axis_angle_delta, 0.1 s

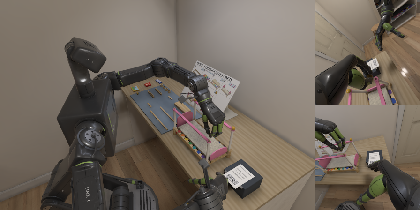R 448 -287 180, -25 71 -66, 97 18 -18, 96, tips 15 -12 123, 21 106 124, 4 106 125, -13 107 122, -28 104 102. L 521 -118 241, 2 -4 -100, -46 88 -4, 8, tips 15 -33 124, 24 -54 125, 6 -57 125, -10 -41 62, -21 -40 56. Base. Camera 271 -718 839, 4 82 -57, 99 -10 -7

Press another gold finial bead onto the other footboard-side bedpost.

right position: 0.0 0.0 0.0
left position: -0.1 0.2 0.0; gripper: 0.5; thumb: 0.0 -0.2 -0.1; index: 0.0 0.0 0.0; middle: 0.0 0.1 -0.1; ring: 0.0 0.0 0.0; little: 0.0 0.0 0.0
base: 0.0 0.0 0.0
